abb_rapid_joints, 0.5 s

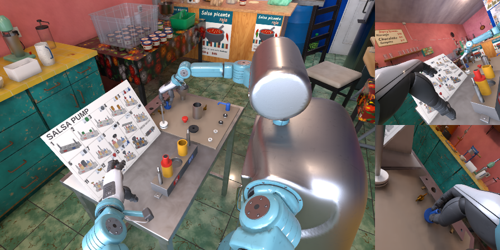R joints 91 57 -82 71 85 -51 0, 652 -403 44, 0 0 -100, 97 23 0, 8, tips 15 33 124, 21 57 126, 4 56 125. L joints 63 78 -51 120 126 -28 -25, 488 193 176, 15 -62 -77, -64 53 -56, 96, tips 15 12 123, 21 -106 124, 4 -106 125. Torso joints 224. Base. Camera 153 509 730, 30 -71 -63, -93 -36 -3
T_ROB_R: MoveAbsJ [91.1,57.4,-81.6,71.2,84.7,-50.6,0.2], vmax, fine, tool0;
T_ROB_R: g_MoveTo 8.2;
T_ROB_R: Set_thumb [15.1,33.4,124.5];
T_ROB_R: Set_index [21.0,56.9,125.6];
T_ROB_R: Set_middle [3.9,56.3,125.4];
T_ROB_L: MoveAbsJ [62.6,78.1,-50.7,119.9,126.5,-28.1,-25.0], vmax, fine, tool0;
T_ROB_L: g_MoveTo 96.0;
T_ROB_L: Set_thumb [15.2,12.0,123.1];
T_ROB_L: Set_index [21.2,-105.7,124.2];
T_ROB_L: Set_middle [4.1,-106.2,125.3];
Set_torso [224.4];
Set_base [0.0,0.0,0.0];

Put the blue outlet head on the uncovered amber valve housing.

T_ROB_R: g_MoveTo 0.0;
T_ROB_R: Set_thumb [16.3,47.9,119.9];
T_ROB_R: Set_index [20.2,48.2,122.0];
T_ROB_R: Set_middle [4.8,51.6,122.9];
Set_base [0.0,-0.1,0.0];
